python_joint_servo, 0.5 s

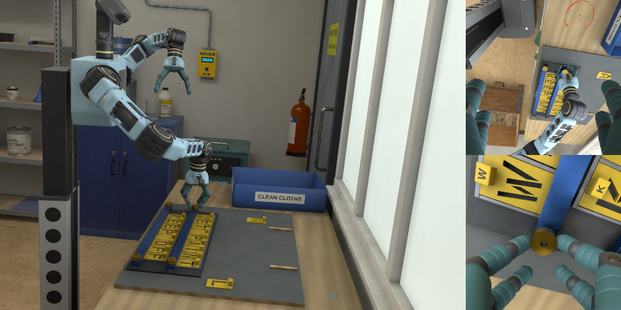R joints 51 36 -81 100 60 -78 -127, 404 -102 52, -3 8 -100, -98 -18 2, 23, tips 18 -19 131, 19 20 131, -19 20 131, -19 -20 131. L joints 149 66 -114 133 -44 80 64, 302 141 444, -1 -34 -94, 100 0 -1, 112, tips 19 66 131, 19 -66 131, -19 -66 131, -19 66 131. Torso joints 846. Base. Camera 330 -1801 652, 12 97 -23, 99 -10 7
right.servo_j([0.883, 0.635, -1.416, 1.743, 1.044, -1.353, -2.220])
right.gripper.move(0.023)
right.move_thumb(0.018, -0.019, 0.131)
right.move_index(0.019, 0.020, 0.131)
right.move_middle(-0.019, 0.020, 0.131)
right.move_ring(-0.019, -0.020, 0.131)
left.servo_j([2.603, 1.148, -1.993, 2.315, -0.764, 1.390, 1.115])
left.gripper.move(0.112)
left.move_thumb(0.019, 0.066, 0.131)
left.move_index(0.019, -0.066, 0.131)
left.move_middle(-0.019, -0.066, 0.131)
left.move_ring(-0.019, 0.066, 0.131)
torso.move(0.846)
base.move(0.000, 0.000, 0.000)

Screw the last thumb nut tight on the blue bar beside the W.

right.servo_j([0.838, 0.633, -1.359, 1.742, 0.996, -1.358, -1.854])
right.gripper.move(0.004)
right.move_thumb(0.018, 0.003, 0.120)
right.move_index(0.019, -0.016, 0.112)
right.move_middle(-0.019, -0.014, 0.114)
right.move_ring(-0.019, 0.014, 0.114)
